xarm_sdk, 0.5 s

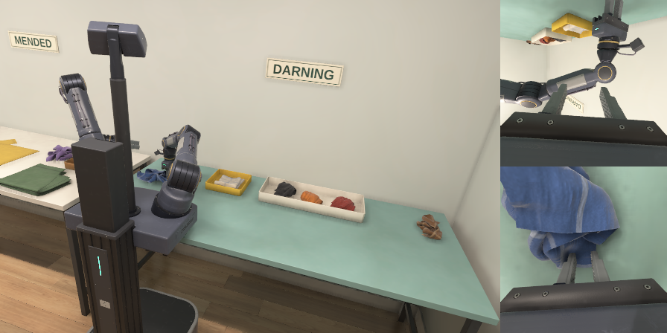R 555 147 13, 0 1 -100, 100 1 0, 24. L 396 246 256, 57 -80 -18, 81 58 0, 55. Base. Camera -972 -731 861, 89 23 -40, 28 -96 8
right.set_servo_cartesian([555.4, 147.0, 13.4, -179.8, -0.4, 90.4])
right.set_gripper_position(187)
left.set_servo_cartesian([395.6, 246.3, 256.4, 179.0, 79.8, 124.5])
left.set_gripper_position(424)
base.move(0.0, 0.0, 0.0)

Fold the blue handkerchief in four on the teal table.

right.set_servo_cartesian([550.2, 146.2, 10.4, -179.8, -0.2, 90.4])
right.set_gripper_position(134)
left.set_servo_cartesian([395.6, 246.3, 256.6, 178.7, 79.7, 124.2])
base.move(-0.1, 0.0, 0.0)
